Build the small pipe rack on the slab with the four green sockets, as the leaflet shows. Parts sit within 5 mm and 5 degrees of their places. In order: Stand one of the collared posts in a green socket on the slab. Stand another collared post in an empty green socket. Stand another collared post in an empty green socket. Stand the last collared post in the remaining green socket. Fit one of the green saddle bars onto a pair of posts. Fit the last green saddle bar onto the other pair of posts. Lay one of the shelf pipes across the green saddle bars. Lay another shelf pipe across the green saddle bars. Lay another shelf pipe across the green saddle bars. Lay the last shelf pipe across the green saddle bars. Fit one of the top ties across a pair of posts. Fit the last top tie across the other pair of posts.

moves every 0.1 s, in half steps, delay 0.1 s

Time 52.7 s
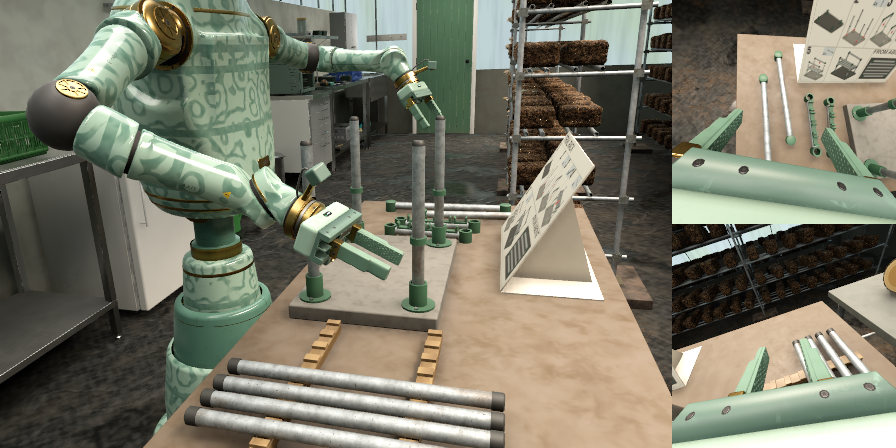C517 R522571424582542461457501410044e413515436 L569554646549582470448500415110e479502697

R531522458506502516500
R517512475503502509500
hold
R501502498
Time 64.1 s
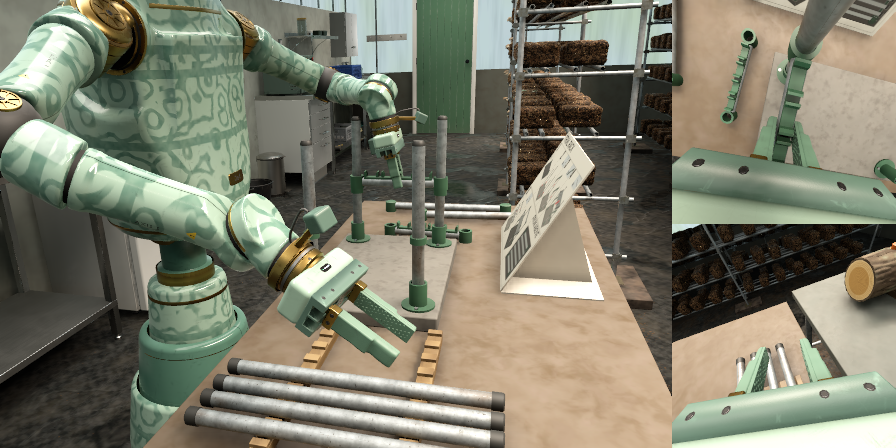C517 R517575382578550462456501410044e409516401 L535578569521598494472500404022e494520637

hold
hold
hold
L498488499
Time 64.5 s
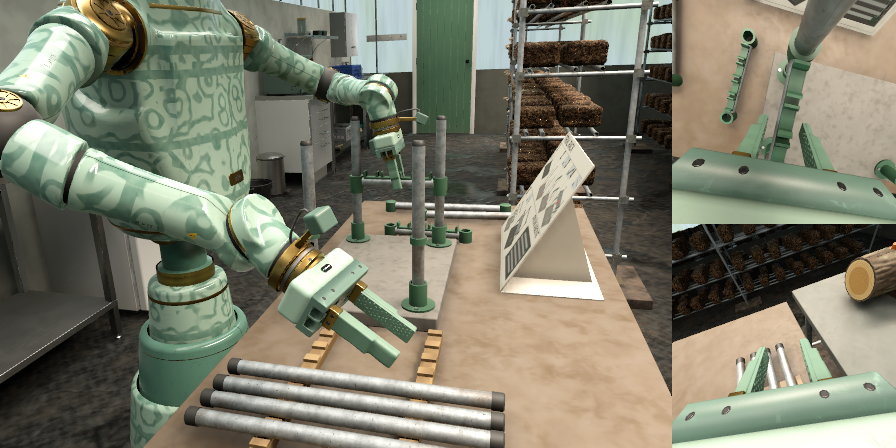C517 R517575382578550462456501410044e409516400 L535578568521598494472501404045e494520637

L498468499
L501444503
L502420508
L514426526500502500500
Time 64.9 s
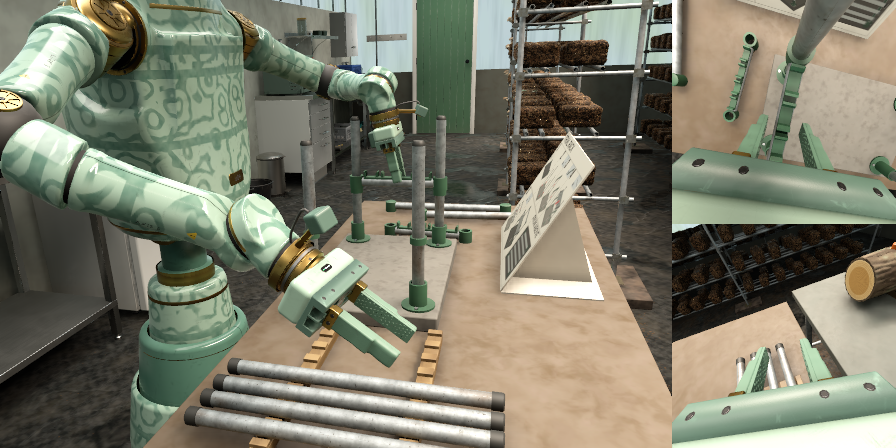C517 R517575382578550462456501410044e409516400 L535570569521598494472500404045e495515639

L534458557500504500500
L549496581502504501503
L553524586501506503500
L546552575501506503500
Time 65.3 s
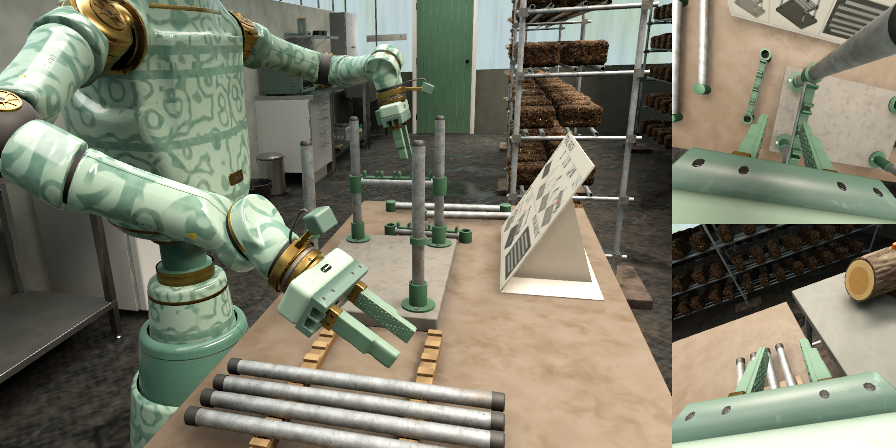C517 R517575382578550462456501410044e409516401 L543564581520598494469501405045e491510645

L534578557500506500500
L524596540501506498500
L519606530500506500500
L514604522500504500500
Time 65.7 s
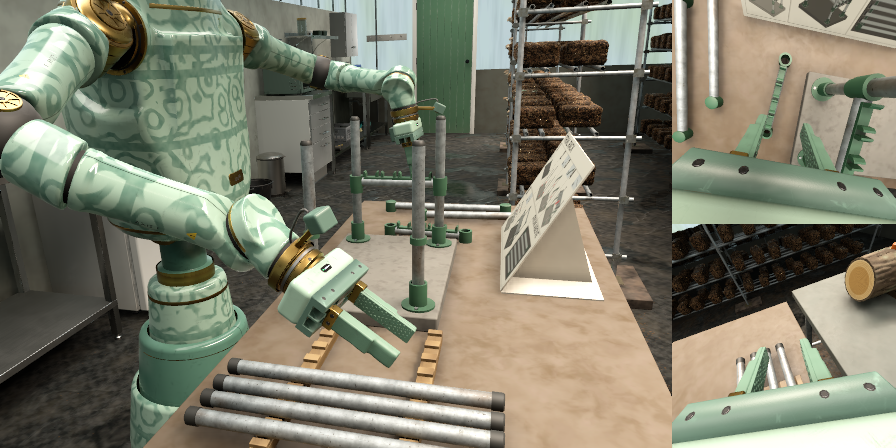C517 R517575382578550462456501410044e409516400 L549581593518598493465500406048e488515646

L512596515500504500500
L510578507
L507556500
L504532498501500498500
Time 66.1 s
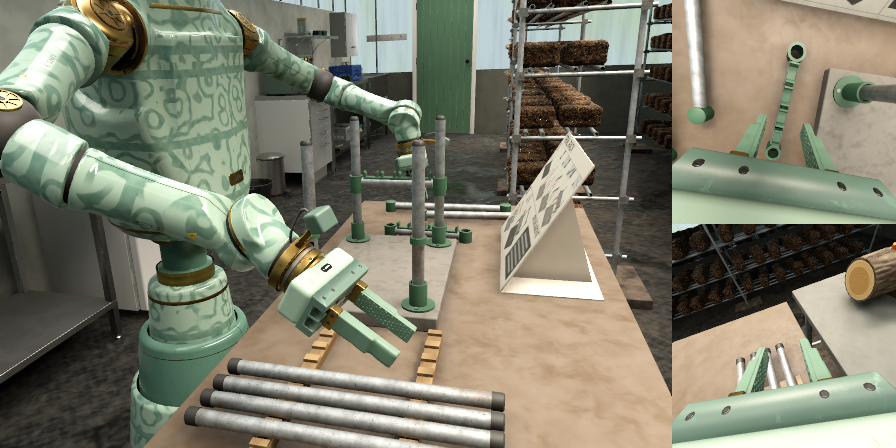C517 R517575382578550462456501410044e409516400 L552599596517598493462500407048e488523641

L501512498
hold
hold
hold
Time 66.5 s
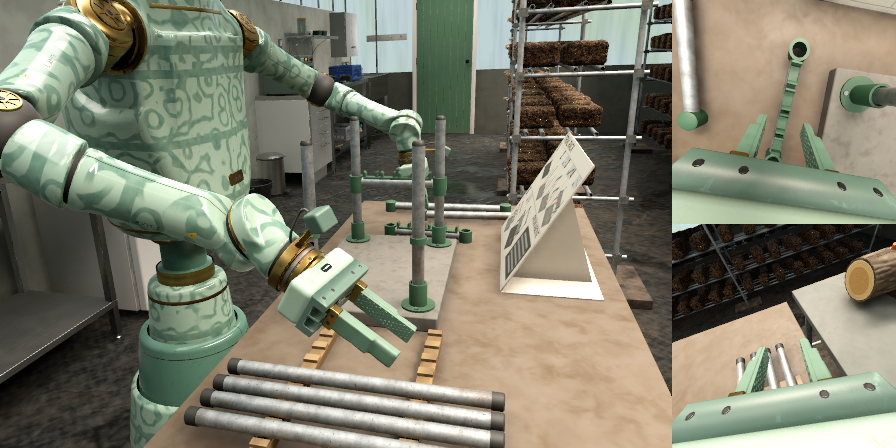C517 R517575382578550462456501410044e409516400 L552602596518598493462500407048e488523641

L502514497
L505532496
L508546496
L508552496
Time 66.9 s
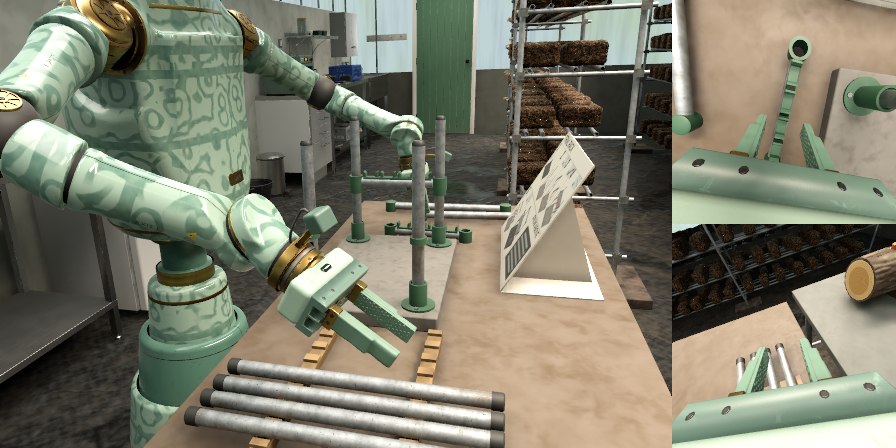C517 R517575382578550462456501410044e409516400 L553608595518598493462500407048e489527638

L508548496
L507542497
L507534497
L505526496
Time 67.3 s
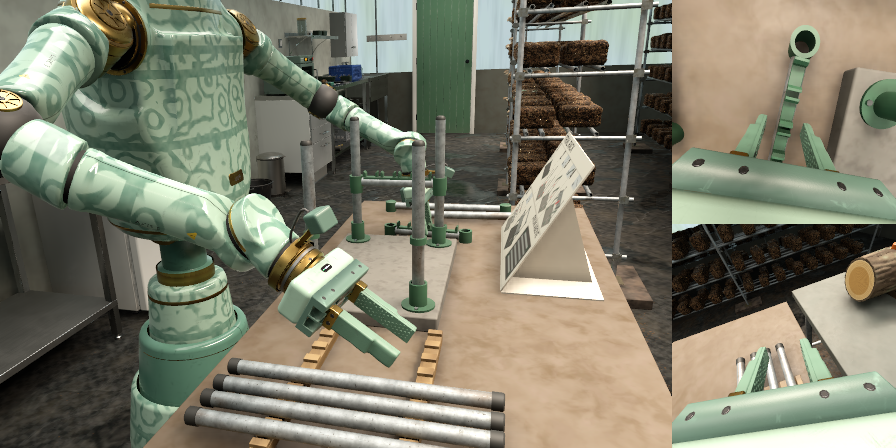C517 R517575382578550462456501410044e409516400 L555618594518598493462500407048e490532632

L503512499
hold
hold
L500500500500500500460
